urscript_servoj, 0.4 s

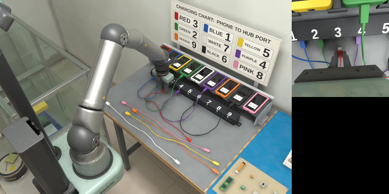R joints -21 44 -11 97 12 36 3, 592 124 859, 8 0 -100, 2 -100 0, 15. Torso joints 535. Base. Camera -172 -628 1879, 45 54 -71, 72 -69 -7
servoj([-0.3681, 0.7703, -0.1941, 1.6886, 0.2071, 0.6214, 0.0524])
rq_move(221)
set_torso([0.535])
set_base([0.000, 0.000, 0.0000])

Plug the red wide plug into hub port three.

servoj([-0.3519, 0.8304, -0.1925, 1.5943, 0.2071, 0.6491, 0.0544])
rq_move(254)
